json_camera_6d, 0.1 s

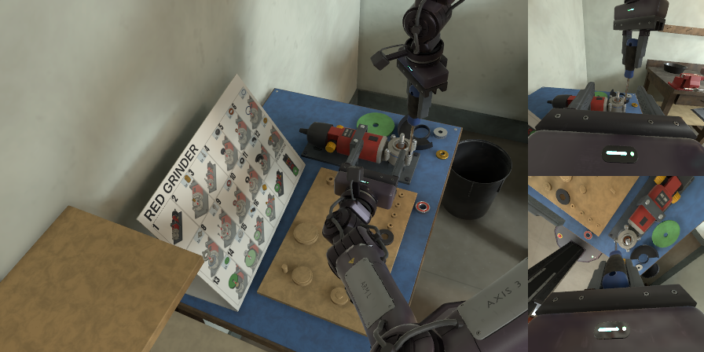R 321 -146 977, 17 64 75, -30 -69 66, 33. L 235 -50 947, 43 -72 55, 90 26 -36, 75. Base. Camera 898, -12 -65 -75
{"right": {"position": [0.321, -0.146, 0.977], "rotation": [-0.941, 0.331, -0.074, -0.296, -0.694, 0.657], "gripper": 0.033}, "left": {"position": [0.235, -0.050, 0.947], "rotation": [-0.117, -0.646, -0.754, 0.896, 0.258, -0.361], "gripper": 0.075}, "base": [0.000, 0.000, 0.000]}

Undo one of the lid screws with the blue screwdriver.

{"right": {"position": [0.320, -0.144, 0.979], "rotation": [-0.673, 0.632, -0.384, -0.723, -0.452, 0.522], "gripper": 0.000}, "left": {"position": [0.235, -0.050, 0.947], "rotation": [-0.118, -0.647, -0.754, 0.896, 0.258, -0.361], "gripper": 0.075}, "base": [0.000, 0.000, 0.000]}
